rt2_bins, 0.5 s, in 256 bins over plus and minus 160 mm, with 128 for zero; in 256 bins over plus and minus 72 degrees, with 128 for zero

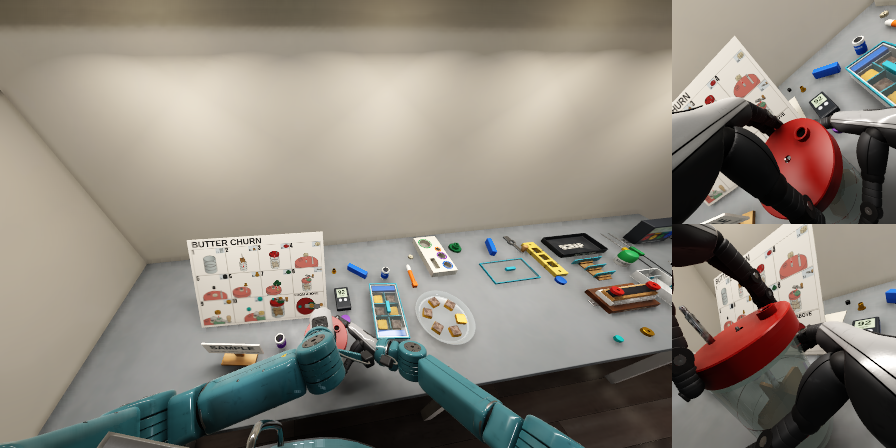R 348 64 79, -37 85 -38, 92 40 0, 96, tips 15 -26 114, 21 120 115, 4 121 116. L 348 72 155, 8 -1 -100, -94 -32 -7, 96, tips 15 17 121, 21 -106 124, 4 -104 126. Base. Head 8 40. Camera 99 11 751, 76 10 -65, 13 -99 0

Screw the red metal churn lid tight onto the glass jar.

0 128 129 127 128 128 128 0 128 128 128 128 128 128 128 128 128 127 128 126 128 128 128 11 128 128 128 128 128 128 128 128 128 128 128 128 128 128
